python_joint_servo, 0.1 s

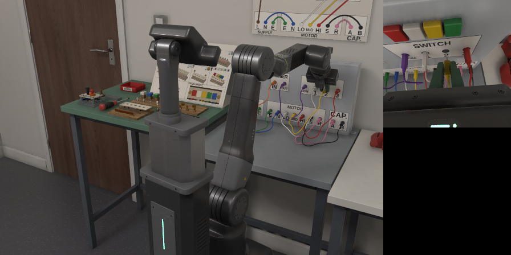R joints -2 26 62 5 48 -8, 724 -31 204, 70 9 -71, 13 -99 0, 12. Torso joints 217. Base. Camera -795 -580 671, 71 59 -38, 63 -78 -2
arm.servo_j([-0.028, 0.455, 1.075, 0.095, 0.838, -0.135])
arm.gripper.move(0.012)
torso.move(0.217)
base.move(0.000, 0.000, 0.000)

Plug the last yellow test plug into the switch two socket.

arm.servo_j([-0.028, 0.457, 1.071, 0.099, 0.841, -0.140])
arm.gripper.move(0.000)
